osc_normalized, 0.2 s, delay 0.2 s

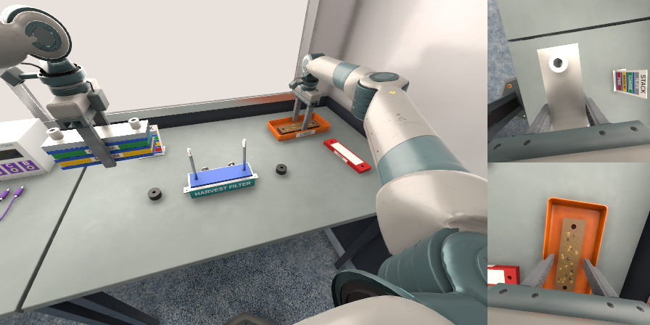R 717 -622 36, 0 0 -100, 99 -13 0, 74. L 614 101 199, 0 0 -100, 98 -19 0, 59. Base. Head -26 43. Camera 133 -38 518, 65 -32 -69, -44 -90 0

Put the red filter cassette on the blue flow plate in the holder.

[-0.244, -0.054, 0.039, 0.000, 0.001, -0.379, -0.15, 0.000, 0.000, 0.000, 0.000, 0.000, 0.000, 0.24, 0.000, 0.000, 0.000, 0.000, 0.000]
